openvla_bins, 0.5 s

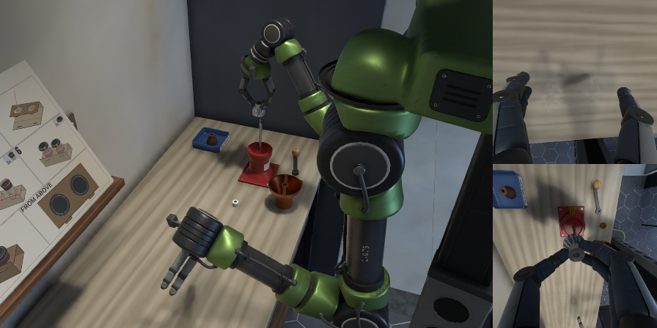R 36 -188 1418, 8 81 58, 96 9 -26, 13, tips 0 -16 144, 12 14 146, -12 15 146. L -134 230 1070, -34 63 70, 46 -54 71, 126, tips 0 75 145, 12 -74 147, -12 -74 147. Base. Camera 976, 1 -80 -60

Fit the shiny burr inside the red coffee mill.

129 134 132 128 128 128 0 128 127 129 128 128 128 128 128 128 128 128 128 128 128 128 255 128 128 128 128 128 128 128 128 128 128 128 128
